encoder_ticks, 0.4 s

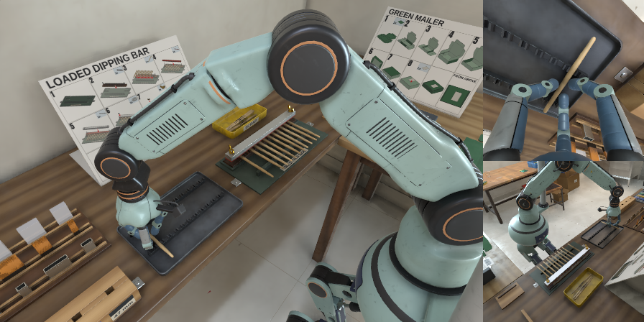R joints -29 36 83 -7 51 -49, 482 275 18, 1 0 -100, 14 99 1, 20, tips 0 -18 146, 15 9 146, -16 9 146. Torso joints 162. Base. Camera 85 504 634, 39 -62 -68, -84 -55 2
1721,2454,2997,1970,2626,1486,20,0,-18,146,15,9,146,-16,9,146,162,0,0,2048

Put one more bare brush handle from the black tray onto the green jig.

1721,2454,2997,1970,2626,1486,7,0,-13,146,11,6,146,-9,5,147,162,0,0,2048
